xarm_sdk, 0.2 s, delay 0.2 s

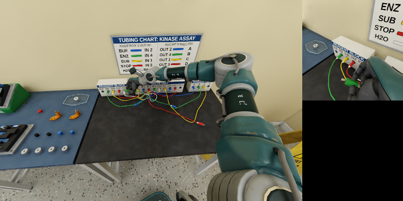R 658 -112 130, -4 58 -81, 100 3 -3, 0, tips 16 36 105, 18 57 108, 7 45 63, -10 43 56, -22 42 51. Base. Head -24 46. Camera 128 -38 595, 63 -28 -72, -40 -91 0
arm.set_servo_cartesian([658.4, -111.9, 130.5, -178.0, -35.8, 90.5])
arm.set_gripper_position(0)
arm.move_thumb(15.6, 36.0, 105.1)
arm.move_index(18.4, 56.7, 108.3)
arm.move_middle(6.8, 44.9, 63.0)
arm.move_ring(-9.9, 43.2, 56.0)
arm.move_little(-21.9, 41.9, 50.6)
base.move(0.0, 0.0, 0.0)
head.move(-23.8, 46.0)

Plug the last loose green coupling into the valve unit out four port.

arm.set_servo_cartesian([657.9, -105.3, 132.7, -177.9, -35.8, 90.0])
arm.move_thumb(20.6, 56.0, 94.3)
arm.move_index(23.4, 35.8, 92.4)
arm.move_middle(6.8, 45.0, 63.0)
arm.move_ring(-10.1, 42.6, 55.8)
arm.move_little(-21.5, 41.9, 50.5)
base.move(0.0, 0.1, 0.0)
